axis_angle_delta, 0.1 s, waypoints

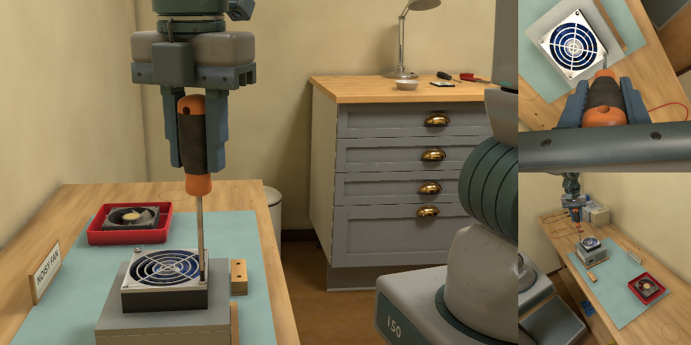R 427 -49 269, -1 -1 -100, -76 65 0, 32. Camera 504 438 408, -27 -91 -30, -96 28 0

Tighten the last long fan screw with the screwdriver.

position: -0.1 0.2 -0.3; rotation: 0.00 0.00 -1.00 54.3; gripper: 2.2
